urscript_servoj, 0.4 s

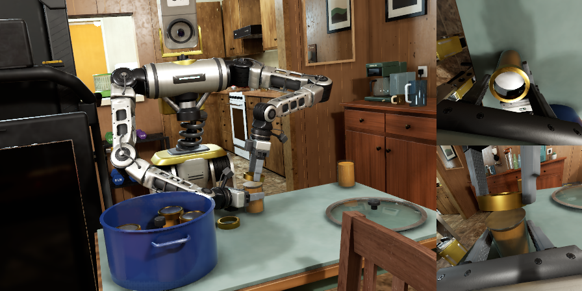R joints 36 11 -75 61 133 -59 70, 316 125 76, -39 90 -17, 92 40 0, 66. L joints 64 54 -90 125 -107 69 151, 316 135 140, -4 -24 -97, 98 -17 0, 71. Torso joints 469. Base. Camera 1526 -345 492, -94 28 -18, 30 95 -9
servoj([0.6303, 0.1990, -1.3061, 1.0670, 2.3198, -1.0358, 1.2163]) # right
rq_move(103) # right
servoj([1.1191, 0.9441, -1.5624, 2.1810, -1.8750, 1.2113, 2.6316]) # left
rq_move(91) # left
set_torso([0.469])
set_base([0.000, 0.000, 0.0000])

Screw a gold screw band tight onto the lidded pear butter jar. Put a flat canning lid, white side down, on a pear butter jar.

rq_move(116) # right
servoj([1.0928, 0.9357, -1.5746, 2.1589, -1.9043, 1.1885, 2.6240]) # left
rq_move(129) # left
